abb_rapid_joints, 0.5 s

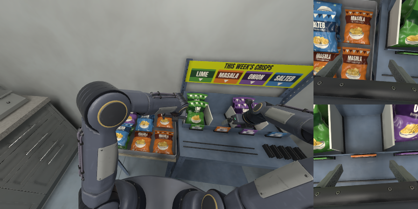R joints 13 14 -15 100 -5 38 -29, 474 -423 1006, 37 0 -93, 2 -100 1, 110. L joints -48 40 -10 93 -30 48 56, 474 -55 1013, 34 0 -94, -1 -100 0, 110. Torso joints 526. Base. Camera 54 6 1543, 71 8 -70, 10 -99 0
T_ROB_R: MoveAbsJ [13.3,13.9,-15.1,99.8,-4.7,38.1,-29.1], vmax, fine, tool0;
T_ROB_R: g_MoveTo 110.0;
T_ROB_L: MoveAbsJ [-47.6,39.5,-9.7,93.5,-29.9,47.8,56.5], vmax, fine, tool0;
T_ROB_L: g_MoveTo 109.8;
Set_torso [525.5];
Set_base [0.0,0.0,0.0];

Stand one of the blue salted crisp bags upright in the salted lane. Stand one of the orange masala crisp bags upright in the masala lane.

T_ROB_R: MoveAbsJ [-8.5,20.4,-16.4,108.4,-19.7,40.4,3.2], vmax, fine, tool0;
T_ROB_L: MoveAbsJ [-27.1,29.8,-8.2,103.4,-23.2,49.0,33.7], vmax, fine, tool0;
Set_base [0.1,0.0,0.0];
